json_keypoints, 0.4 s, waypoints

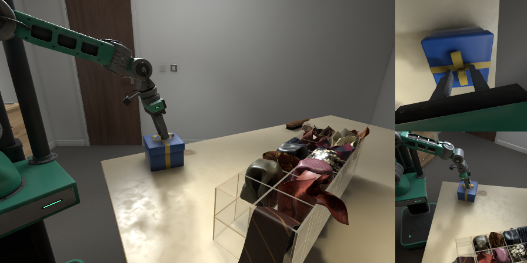R 195 513 1022, 9 27 -96, -96 30 -1, 39. Camera 829 21 1321, -63 69 -34, 73 68 1
{"arm": {"points": [183.7, 480.5, 1136.7, 223.2, 504.2, 1022.0, 166.8, 521.7, 1021.4]}}

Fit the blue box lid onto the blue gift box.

{"arm": {"points": [181.5, 476.6, 1201.4, 221.0, 500.3, 1086.7, 164.6, 517.8, 1086.1]}}
